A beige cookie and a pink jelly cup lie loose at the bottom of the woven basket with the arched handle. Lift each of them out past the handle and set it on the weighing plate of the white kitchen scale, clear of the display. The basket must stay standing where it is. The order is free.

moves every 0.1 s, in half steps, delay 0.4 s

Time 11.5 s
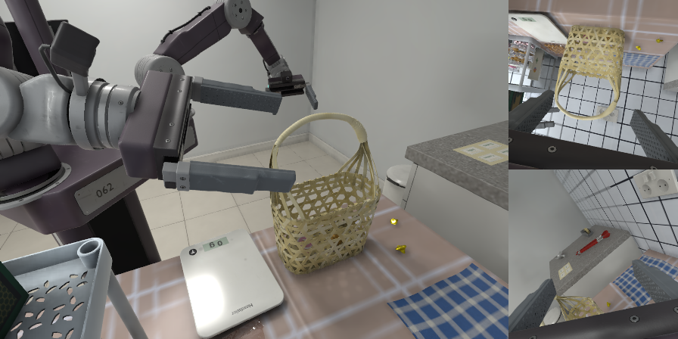C531 R509530318596524511502537407110e414461331 L528559432510528404599497510110e486495469

R499498498 L499498498
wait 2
R496498498e491508508 Le496502498
Re485514513 L497496500e493506495
Re482518515 Le492508494
Re480518517 Le492508494
Re479522518 Le492512494
Re475526521 Le491514492
R499498498e474532522 Le489516491
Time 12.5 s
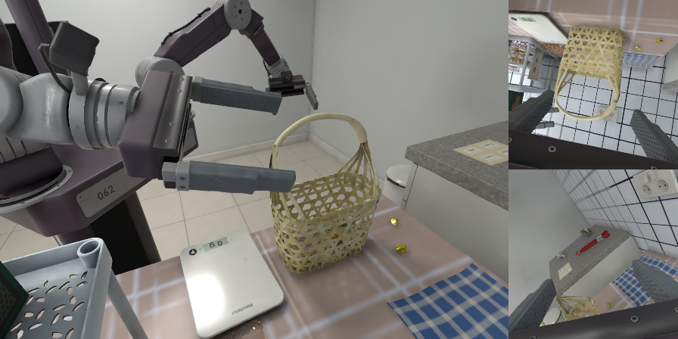C531 R509530318596524511502537407110e412463333 L528559432510528405599497510110e485496468

Re473534520 Le488518489
Re473536520 Le487520490
Re474538519 Le487522490
Re477540519 Le487522490
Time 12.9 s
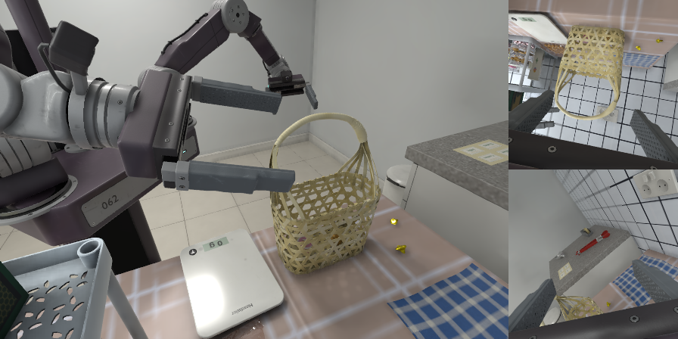C531 R509530318596524511502537407110e407469337 L528559433510528405599497510110e483499467

Re479540518 Le489524491
Re480540517 Le489524491
Re482540515 Le489524491
Re485540513 Le489526491
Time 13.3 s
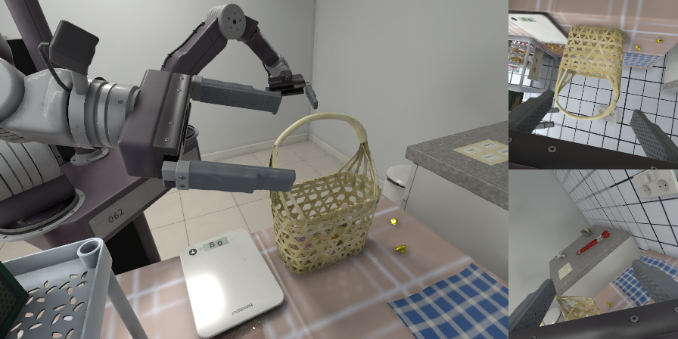C531 R509530318596524511502537407110e401477341 L528559433510528405599497510110e480503464

Re485542513 Le489526491
Re486542512 Le489528491
Re488542510 Le491528492
Re491538508 Le492526494
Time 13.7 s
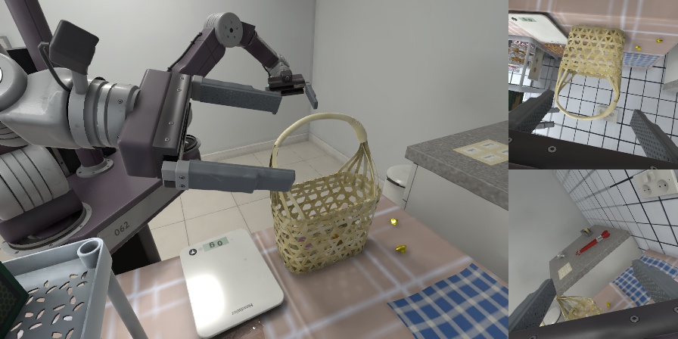C531 R509530318596524511502537407110e397486344 L528559433510528405599497510110e478509462

R499500498e492530506 L499500498e493522495
Re495524504 Le495518497
Re497518503 Le497514497
hold
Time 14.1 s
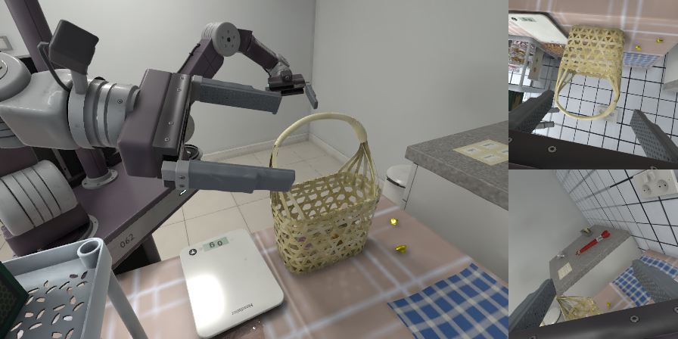C531 R509530318596524511502537407110e394494346 L528559433510528405599497510110e476514461

Re498508501 Le499506498
hold
hold
hold
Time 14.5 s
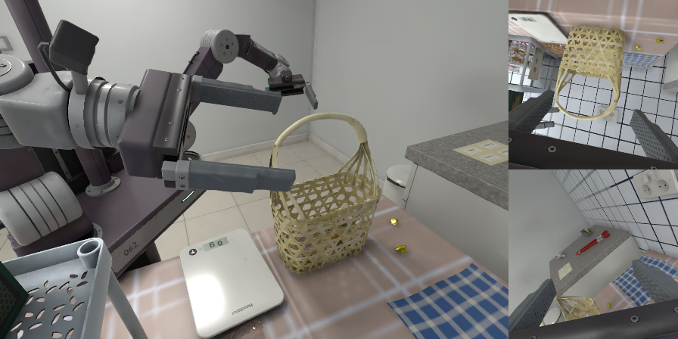C531 R509530318596524511502537407110e393498347 L528559433510528405599497510110e475517460

hold
L498500491502504493500
L496500483504508486500
L494500471508514475500
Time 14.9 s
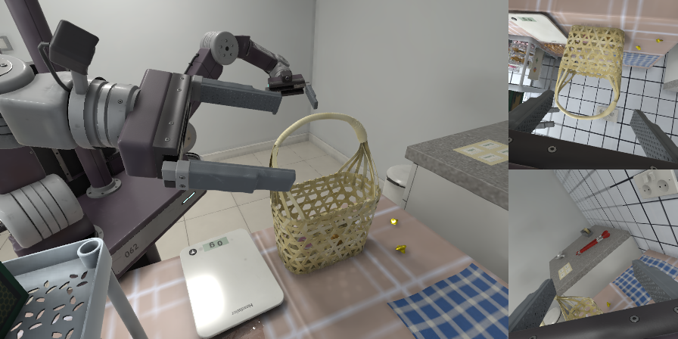C531 R509530318596524511502537407110e393499347 L528559433510528405599497510110e475518460

L495500463510520465460
L494500453513526453460
L494500443515530446460
L493500438515532443460
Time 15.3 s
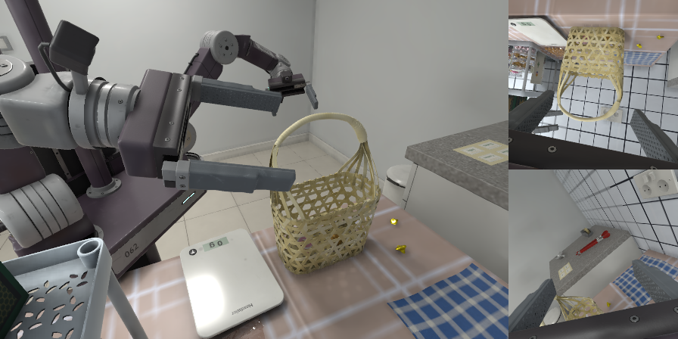C531 R509530318596524511502537407110e393499347 L528559429508530405599486504110e475517458

L491500440514532442479
L492500441512532440500
L494500443510534440500
L495500441510534440500
